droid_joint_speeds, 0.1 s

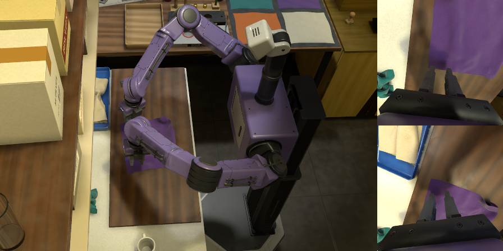R joints 127 26 49 98 -43 -75 -46, 530 -123 58, 11 -3 -99, -83 -55 -8, 24. L joints 123 21 55 95 96 79 -48, 513 73 59, 6 0 -100, -99 -8 -5, 26. Torso joints 742. Base. Camera 494 979 1540, -11 -58 -81, -99 10 6

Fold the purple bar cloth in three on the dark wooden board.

[-0.13, -0.19, -0.11, -0.35, 0.28, -0.01, 0.37, 0.74, -0.14, -0.10, -0.03, -0.22, 0.03, 0.03, -0.05, 0.72, 0.000, 0.000, 0.000, 0.00]
